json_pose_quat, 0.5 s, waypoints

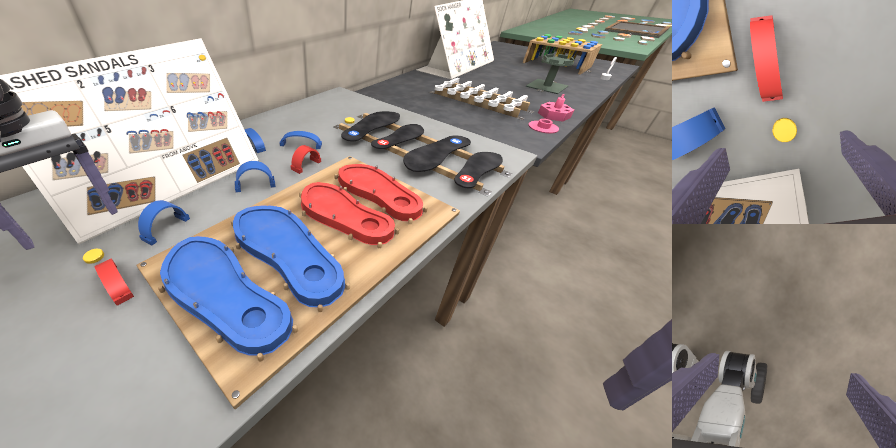R 339 -270 120, 0 0 -100, 0 -100 0, 128. L 423 555 86, 0 0 -100, -87 50 0, 111. Base. Camera 151 22 437, 72 20 -66, 26 -96 0
{"right": {"position": [0.339, -0.270, 0.120], "rotation": [0.000, -1.000, 0.000, 0.000], "gripper": 0.128}, "left": {"position": [0.423, 0.555, 0.086], "rotation": [0.001, -0.499, 0.866, 0.000], "gripper": 0.111}, "base": [0.000, 0.000, 0.000]}

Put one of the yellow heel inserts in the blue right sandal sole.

{"left": {"position": [0.423, 0.554, 0.049], "rotation": [0.000, -0.499, 0.867, -0.004], "gripper": 0.071}}
